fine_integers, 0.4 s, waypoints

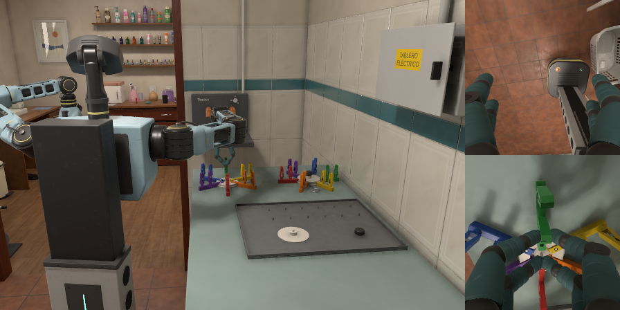R 578 -327 80, -8 -10 -99, 14 -99 9, 5, tips 18 -7 129, 19 14 131, -19 5 128, -19 -5 128. L 407 284 225, 0 0 -100, 0 -100 0, 112, tips 19 66 131, 19 -66 131, -19 -66 131, -19 66 131. Base. Camera -1001 -493 582, 96 8 -28, 8 -100 -1
57845,-32741,8044,30355,2152,-1300,512,1826,-717,12888,1857,1415,13092,-1857,472,12796,-1857,-496,12785,40657,28362,22534,31402,4,-10,11170,1858,6611,13104,1857,-6609,13104,-1857,-6608,13104,-1857,6615,13101,0,0,0

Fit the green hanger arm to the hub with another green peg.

57933,-32802,7240,30406,1530,-1370,0,1783,1376,11691,2157,-2185,10792,-1857,-2133,10994,-1857,2205,10885,40657,28378,22530,31401,4,-13,11170,1858,6611,13104,1857,-6609,13104,-1857,-6608,13104,-1857,6615,13101,-7,-11,-1
